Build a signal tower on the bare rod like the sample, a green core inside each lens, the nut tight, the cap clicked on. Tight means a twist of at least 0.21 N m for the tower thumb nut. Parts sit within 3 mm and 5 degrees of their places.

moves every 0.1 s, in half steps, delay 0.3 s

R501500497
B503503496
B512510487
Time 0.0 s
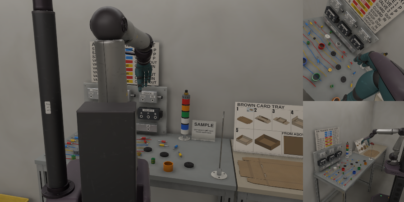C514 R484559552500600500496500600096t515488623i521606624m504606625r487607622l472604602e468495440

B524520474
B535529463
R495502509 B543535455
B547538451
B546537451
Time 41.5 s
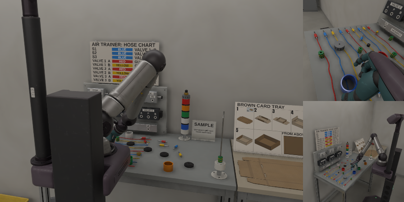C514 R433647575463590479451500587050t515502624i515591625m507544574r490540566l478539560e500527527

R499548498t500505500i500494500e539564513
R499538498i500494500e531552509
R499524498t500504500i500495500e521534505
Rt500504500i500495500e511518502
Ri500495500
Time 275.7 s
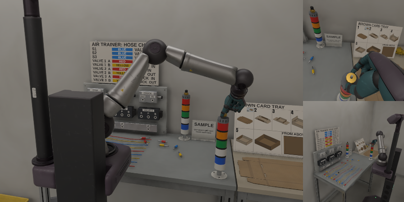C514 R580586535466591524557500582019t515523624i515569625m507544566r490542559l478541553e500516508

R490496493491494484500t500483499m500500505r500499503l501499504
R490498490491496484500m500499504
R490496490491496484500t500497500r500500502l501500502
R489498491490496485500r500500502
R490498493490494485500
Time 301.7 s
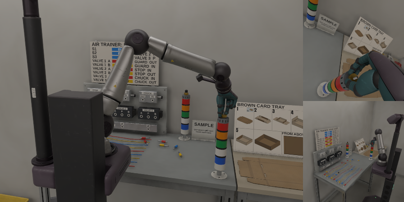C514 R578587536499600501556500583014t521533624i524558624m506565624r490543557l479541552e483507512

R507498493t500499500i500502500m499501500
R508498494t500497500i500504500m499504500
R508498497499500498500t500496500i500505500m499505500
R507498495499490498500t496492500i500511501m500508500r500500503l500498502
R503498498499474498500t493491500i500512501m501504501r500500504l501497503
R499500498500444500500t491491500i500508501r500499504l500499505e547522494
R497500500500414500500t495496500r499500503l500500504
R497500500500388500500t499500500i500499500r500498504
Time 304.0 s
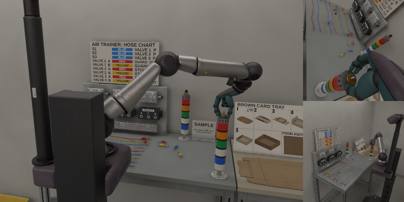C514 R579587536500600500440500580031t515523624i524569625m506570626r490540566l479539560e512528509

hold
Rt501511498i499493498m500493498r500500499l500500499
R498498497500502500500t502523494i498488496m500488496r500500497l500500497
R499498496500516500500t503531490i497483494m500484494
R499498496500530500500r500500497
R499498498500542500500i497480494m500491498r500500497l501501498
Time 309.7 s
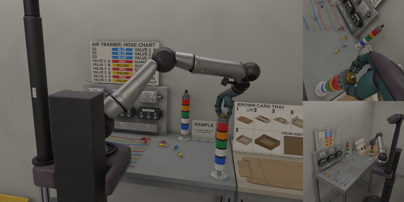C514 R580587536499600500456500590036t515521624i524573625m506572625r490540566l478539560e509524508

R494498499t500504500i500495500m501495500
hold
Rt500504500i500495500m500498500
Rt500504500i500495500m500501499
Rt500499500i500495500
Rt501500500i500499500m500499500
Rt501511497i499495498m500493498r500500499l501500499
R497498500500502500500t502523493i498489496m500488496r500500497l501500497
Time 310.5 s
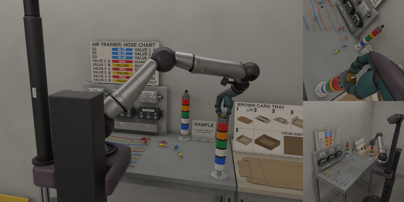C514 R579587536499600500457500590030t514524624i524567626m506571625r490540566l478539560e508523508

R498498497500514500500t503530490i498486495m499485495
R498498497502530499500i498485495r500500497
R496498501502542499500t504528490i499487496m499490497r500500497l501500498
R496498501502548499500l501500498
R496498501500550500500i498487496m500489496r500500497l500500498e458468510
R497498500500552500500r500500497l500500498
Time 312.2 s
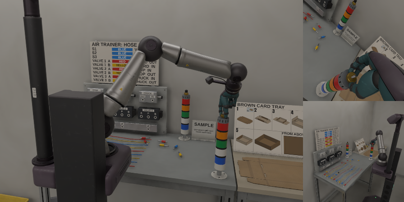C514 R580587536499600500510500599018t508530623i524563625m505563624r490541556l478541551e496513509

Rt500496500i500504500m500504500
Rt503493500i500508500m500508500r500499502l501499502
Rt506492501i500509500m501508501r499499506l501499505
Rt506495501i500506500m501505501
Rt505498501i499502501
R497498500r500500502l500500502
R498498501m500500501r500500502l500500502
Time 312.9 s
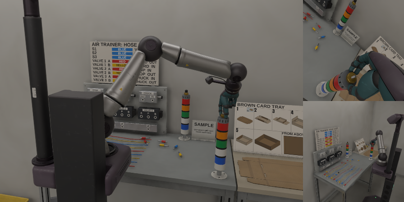C514 R580587536499600500511500599035t511521623i524572625m506571624r490540560l479540554e496513509

R497498502499494498500t501501500r500500502
R497498502499484498500r500500502l500500502
R496498501500464500500r500500502
R497498500500440500500
R498498497500422500500
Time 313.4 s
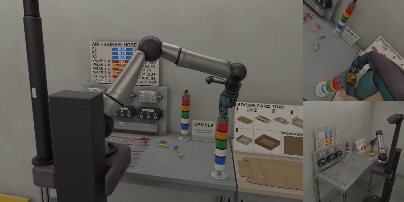C514 R580587536500600500509500600036t515521624i523572626m506572625r490540564l478539558e496514509

R498500497500416500500
R498500497501426502500
R496500498501442502500
R496498498501462502500
hold
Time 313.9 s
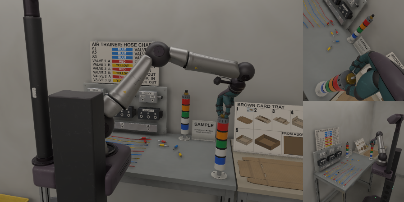C514 R579587536500600499467501594036t515521624i523572626m506572626r490540566l478539559e507522508

hold
hold
hold
Rt500504501i500494500m500495500
hold
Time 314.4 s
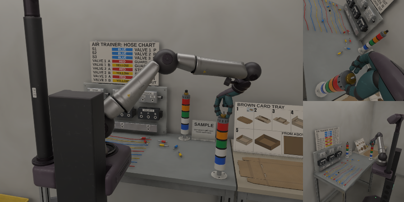C514 R579587536499600500447500585036t515521624i523572626m506572626r490540566l478539559e510526508

R498498497t500505500i500494500m500494500
Rt500501499i500494499m500499499
Ri500494500
Rt501513497i500495498m500492497r500500499
Rt502525493i499491497m500486495r500500497l501500498
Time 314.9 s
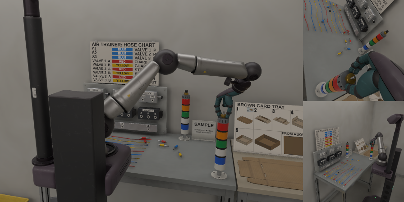C514 R579587536499600500447500585029t515524625i523565626m506570626r490540566l478539559e511526508

Rt503533488i498487494m499484494
Rt502527491m499491497r500500497l501501497
Rt503528489i498485494m500490496r500500497
Rl501500498
Rr500500497l500500498
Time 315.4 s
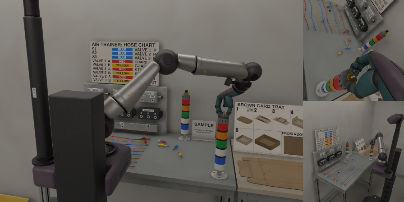C514 R579587536499600500447500585019t515528624i524563625m505563624r490540562l479540556e511526507

Ri497486495l500500498
R496498501
R496498501502502499500r500501497l500501498
R496498501502514499500
R494498499500530500500e477478506
R494498499500542500500t502528490r500501499l500501498
R494498499500548500500
R497498500500550500500
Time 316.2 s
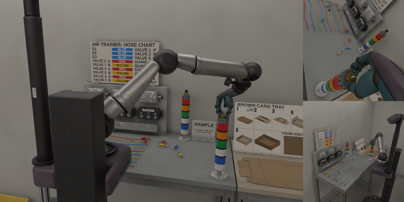C514 R580587536500600500450500587019t515528624i524563625m507563624r490541557l478541552e509524507

R497498500500552500500t507528489r499501499
R497498500500552500500
R499498498502552499500t511528489m499488495r500501499
R499498498502552499500
R499498498500550497500t514528490r500501500
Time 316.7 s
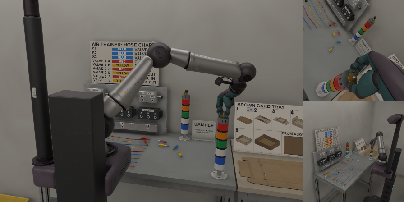C514 R579587536499600500481500598018t509529623i524561624m507564624r490542556l478542551e502518508

R500498500499536498500
R500498500499522498500t517527490m498486494
hold
Rt519528489
hold
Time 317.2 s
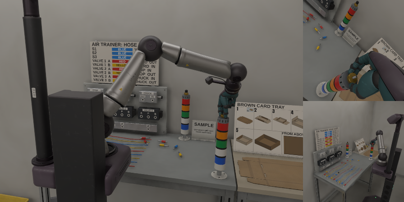C514 R579587536500600500512500599018t507530623i524560624m507565624r490543556l478542551e495513509

hold
R500498500500518500500
R500498500500532500500e474488511
R499498498500546500500t516529489i497487495m500487494
R499498498500548500500
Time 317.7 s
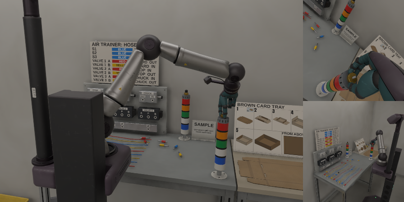C514 R579587536500600500513500599019t511529623i524561624m506564624r490543556l478542551e494512509

R502498499502538499500t509528489
R504498492t492520492i498490497m499487496
Rt491509496
R501496487499504498500t491509497i499490497m499489496
Rt492510496i499488496m500487495
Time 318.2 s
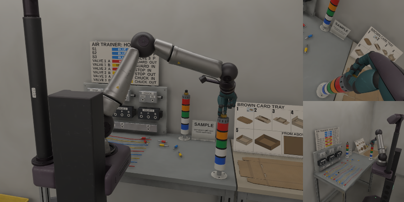C514 R579587537499600501539499592000t528550617i522556623m506560623r490543556l478542551e488509511

hold
Rt494509496
R504500485t492495504i500501502m499501500r500499502l500499501
Rt490468509i503528505m500521504r500499504l501498505
R505500487498502501500t489444507i502540502m501544501r500497507l500499506
R506500488t488437503i501544497m500541500r500498508l501498507
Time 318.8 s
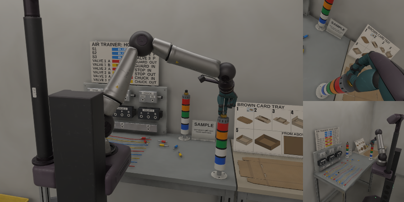C514 R579587537500600501540499592000t528550618i523556624m507560624r490543556l478542551e487509511

R507502485t486438496i498525495m499527497
R503492498500500500500t493471492i498514496r500500502l501499503
R500476503t498494498i499507498r500500501
R497460502t500503502m500501500r500500501
R496454498t501505502
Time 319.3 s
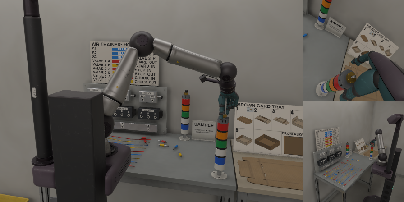C514 R580587535499600500541500591096t515487622i524601626m506605626r490540565l479539559e488509511

R496456498t501503501
R498470497
hold
hold
hold
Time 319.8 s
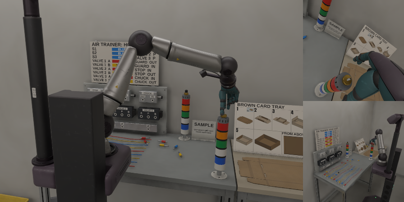C514 R580580536500600500541500591096t515487623i523606624m506606625r490540566l479539559e486508510

hold
Rm500499500
Ri498500500m499485500
Ri495500499m499453485
Ri493500499m499444465
Ri494500499m501456453
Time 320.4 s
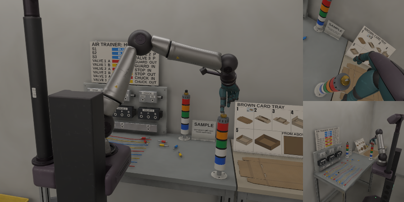C514 R580579536500600500541500591096t515487623i522606624m506598625r490540566l479539559e486508510

Rm501481463
Rm501495482
Rm500499494
hold
hold
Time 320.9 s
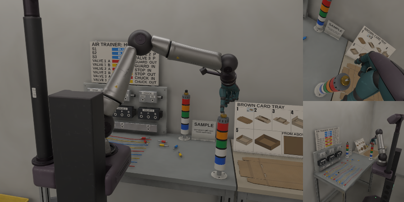C514 R580579536500600500541500591070t515488623i516601625m506544576r490540566l479539559e486508510

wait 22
R478498511t500507501i500498500
R455498522t500517501i500489500
R421504541t500517501
R396512554500498500500t500514501
R379524564500492500500t500514500i500492499e415466487
R371534567500486500500t500513500i500488500
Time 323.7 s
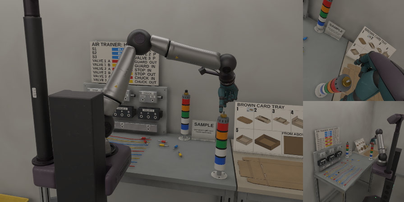C514 R576579538500600500541500591055t515498624i515593627m506544575r490540566l479539559e481506509

R368542566500480500500t500505500i500487500
R368548566500476500500t500503500i500495500
R370550565500472500500t500499500
R370554565500468500500t500505500i500496500m501500498r500500499l500500499
R371556564500466500500t500502500i500498500m501500500r500501500l500500501
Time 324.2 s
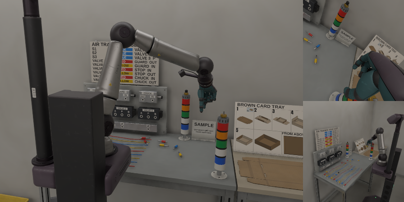C514 R553584551500600500534500594031t515515624i516578625m506544575r490540566l479539559e466499505

R371558564500464500500t500503500i500496500m500500499r500500499l500501500
R371558564500464500500t500499500i500501500m500500501r500500501l500500501
R373558563500462500500
R373558563500460500500t500499500
R374558565500460500500
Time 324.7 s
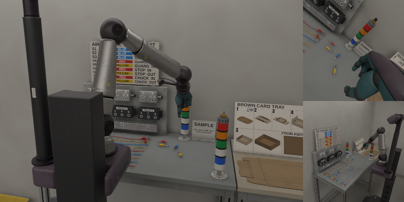C514 R528595564500600500513500599027t515518624i516575625m506544574r490540566l479539560e460498503

R374558565501458502500e498510536
R373558566501458502500
R373558566501458502500
R374558565500458500500
R375556566500458500500
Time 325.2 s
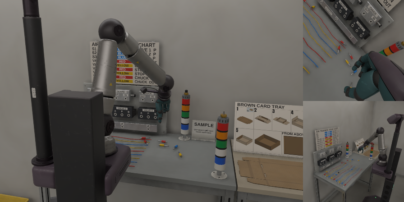C514 R503607577500600500486500599028t515517624i516577625m506544574r490540566l478539560e459499507

R375556566500458500500
R375556569503458500500
R374556567501458502500
R375554569503460500500e488538577
R375554569501462502500
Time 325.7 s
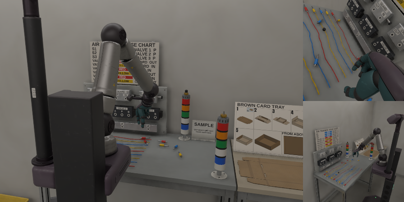C514 R475620592500600499455501589028t515517624i516577625m506544574r490540566l478539560e460503519

R375554569501464502500
R375554569501466502500
R375552569502468499500
R375552569502470499500
R375552569502472499500e453564572
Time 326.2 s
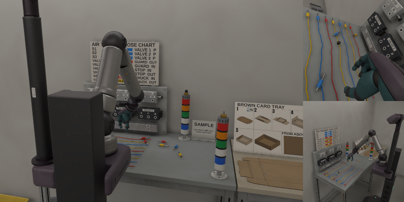C514 R453630605500600499435500576028t515517624i516577625m506544574r490540566l478539560e457512534

R375552569501476502500e446568570
R378550567501480502500
R385548562
R402540552
R423532540
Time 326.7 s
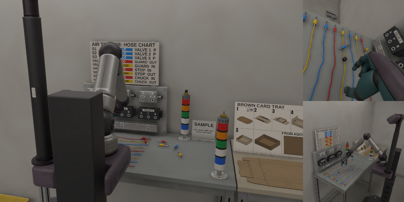C514 R426642621500600499421501561028t515517624i516577625m506544574r490540566l478539560e448524548

R451518525
hold
hold
hold
hold
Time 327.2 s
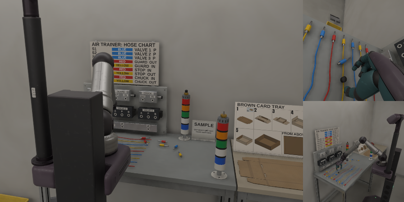C514 R411648629500600499419500559028t515517624i516577625m506544574r490540566l478539560e440533555

R502498499500498500500
hold
hold
hold
hold
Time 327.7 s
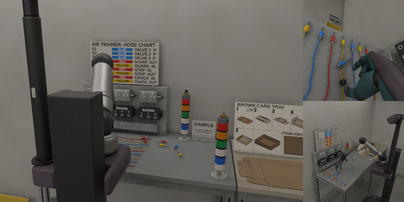C514 R411648629500600500419500559028t515517624i516577625m506544574r490540566l478539560e440533555

hold
R503498498
R505498497
hold
R503498498
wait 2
R502514499t500505500i499495500
R502532499
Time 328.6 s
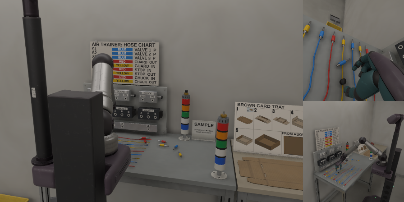C514 R411648629500600500419500558028t515517624i516577625m506544574r490540566l478539560e441533555

R502548499t500505500
R502554499t500504500i500495500
R503546498t500504500i500495500e502534520
R503538498t500504500i500495500
R500522497t500504500i500495500
Rt500505500i501495500
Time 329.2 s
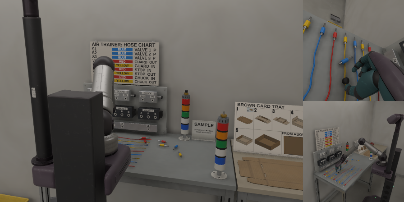C514 R411655629500600499419500558019t515523624i515571625m506544574r490540566l478539560e442538558

Rt500505500i501495500
Rt500505500i501495500
Rt500505500i500495500
Rt500505500i500495500
Rt500502499i500497499l500500499
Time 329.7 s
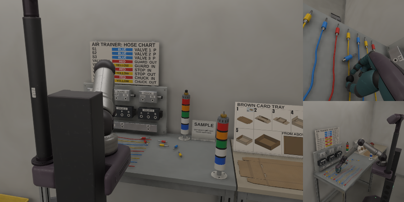C514 R411659629500600500419500558008t515530625i516563626m506544574r490540566l478539560e442540559

Rt500506498i501494498m500500498r500500498l500500498
Rt501510496i502490496m500500497r500500497l501500497
Rt501512496i502489496
R503494498t501511497i501490497m500500497r500500497l501501497
R507476495t501509498i501492498m500500497r500500497
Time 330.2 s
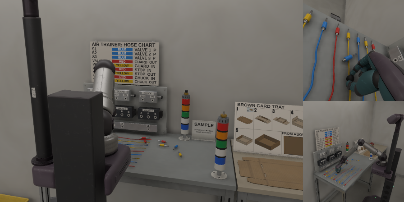C514 R411660629500600500419500558005t515532624i516560625m507544573r490540565l478539558e442540559

R515454490t501508498i501493498m500500497l501500498
R535428480t500507499i501493498m500500497r500500497l500500498
R557412467500502500500t500506499m500500497l500500498
R581406455500506500500i500494498m500500497r500501498
R597408446500512500500l500501499e535416436
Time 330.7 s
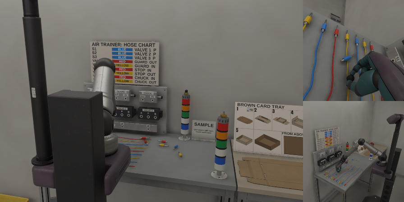C514 R413654628500600500419500558005t515532624i516560626m507544569r490540561l479540555e443536557

R607416439500518500500t501506498e536420430
R614424436500522500500r500501499e534426427
R616430432500526500500i501495499r500501500
R619434433498528501500
R619438433498530501500t501505499m500500501l500500501
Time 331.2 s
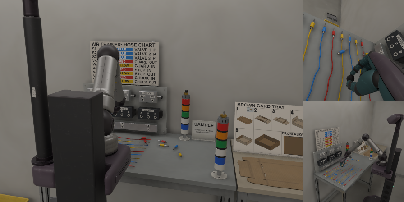C514 R431637619500600500424500565006t515532624i516560625m507544566r490541559l479541553e450520544

R621440432498532501500
R622442431500534500500
R622442431500536500500
R622442431499538498500e504460429
R621440432499540498500e498464431
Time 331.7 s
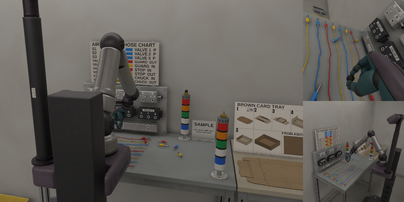C514 R455625606500600500439499579006t515532624i516561626m507544567r490542559l478541554e456508529

R621440432499540498500e494468433
R619440433500542500500
R619438433500542500500
R618438431498542501500
R618436431498542501500
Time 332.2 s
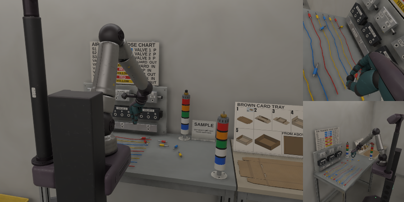C514 R481612592500600501465500594006t515532624i516561626m507544567r490542559l478541554e457501515

R618436431500542500500
R619434433500542500500
R617434434499542498500
R617432434499542498500
R616432432500542500500
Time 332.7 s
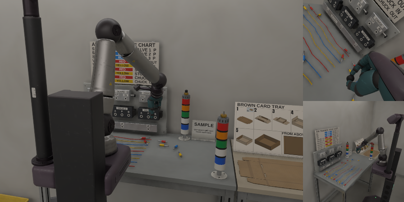C514 R504599579500600501493499600006t515532624i516561626m507544567r490542559l478541554e456497504

R616430432500542500500
R615430431500540500500
R616432432499538498500
R616432432499536498500
R618436431500534500500
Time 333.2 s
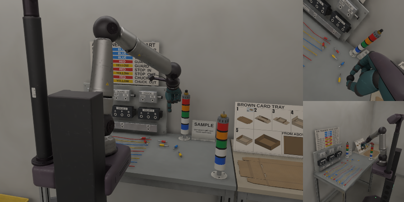C514 R527586566500600501522499598006t515532624i516561626m507544567r490542559l478541554e456496498

R618438431500534500500
R620444430500532500500e535514536
R621450429500528500500
R624460429500526500500
R626474428500522500500
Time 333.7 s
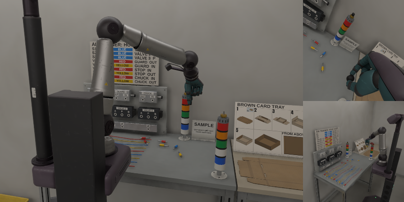C514 R549575554500600501542500591006t515532624i516561626m507544567r490542559l478541554e460497501

R621494429499516498500
R612514433499510498500
R583532448
R555542466
R526534482
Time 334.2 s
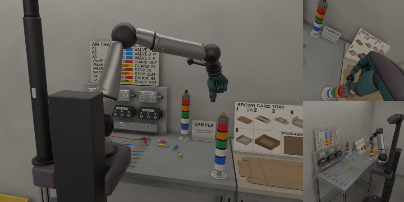C514 R575571539500600500555500584006t515532624i516561626m507544567r490542559l478541554e474503509

hold
hold
hold
hold
hold
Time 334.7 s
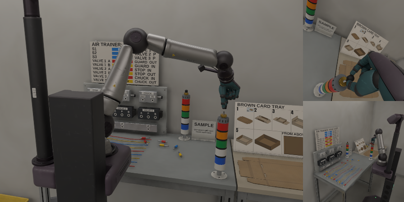C514 R580576536500600500555500584006t515532624i516561626m507544567r490542559l478541554e482506510

hold
hold
R494498499
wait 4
R498506497
R497510495
